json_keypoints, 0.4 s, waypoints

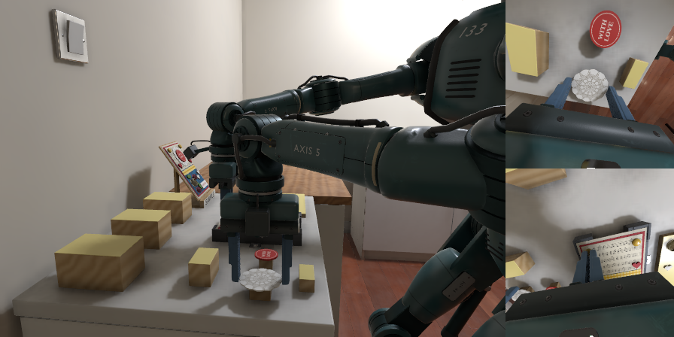R 562 30 53, 0 -1 -100, -2 -100 1, 3. L 470 241 35, -1 0 -100, -100 1 1, 65. Base. Camera 426 710 291, 11 -97 -19, -99 -12 0
{"right": {"points": [561.6, 30.3, 172.5, 562.2, 41.3, 52.4, 561.7, 18.1, 52.6]}, "left": {"points": [470.3, 240.5, 154.9, 427.1, 241.1, 35.1, 511.9, 240.1, 34.6]}, "base": [0.0, 0.0, 0.000]}

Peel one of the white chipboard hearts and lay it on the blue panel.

{"right": {"points": [531.4, -42.0, 182.0, 531.9, -20.4, 61.8, 531.4, -65.7, 62.2]}, "left": {"points": [492.4, 156.5, 175.4, 452.4, 156.7, 55.4, 532.6, 155.6, 55.5]}, "base": [-0.6, -0.1, -0.001]}
